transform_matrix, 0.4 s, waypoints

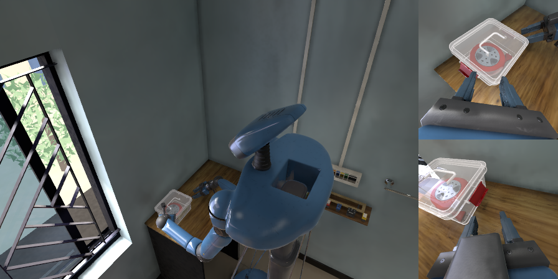R 639 -249 65, 70 43 -58, 52 -85 -1, 51. L 624 40 129, 40 -61 -68, -85 -53 -2, 52. Base. Camera -312 838 1571, 48 -66 -58, -83 -55 -6
right matrix: 0.492 0.523 0.696 0.639 0.297 -0.852 0.430 -0.249 0.818 -0.005 -0.575 0.065; gripper: 0.051
left matrix: 0.351 -0.846 0.401 0.624 -0.584 -0.532 -0.613 0.040 0.732 -0.019 -0.681 0.129; gripper: 0.052
base: 0.000 0.000 0.000

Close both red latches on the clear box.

right matrix: 0.492 0.523 0.696 0.640 0.298 -0.852 0.430 -0.249 0.818 -0.005 -0.575 0.064
left matrix: 0.466 -0.662 0.587 0.634 -0.421 -0.750 -0.510 0.083 0.778 -0.010 -0.628 0.102
